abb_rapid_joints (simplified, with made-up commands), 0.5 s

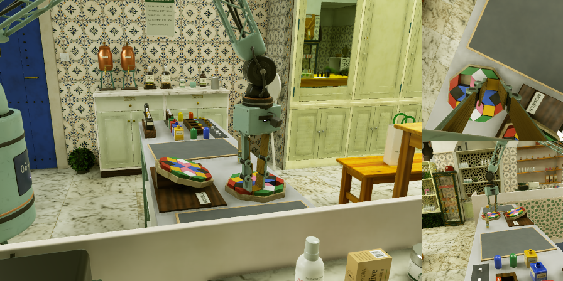R joints 10 54 100 0 26 63, 814 -141 800, 0 0 -100, -95 -30 0, 37. Torso joints 165. Camera 449 -1046 1204, 23 93 -27, 97 -24 1
MoveAbsJ [10.1,53.7,100.4,-0.2,25.9,62.8], v10, fine, tool0;
g_MoveTo 36.6;
Set_torso [164.9];

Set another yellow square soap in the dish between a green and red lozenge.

MoveAbsJ [10.3,52.5,100.3,-0.2,27.2,62.8], v10, fine, tool0;
g_MoveTo 38.9;
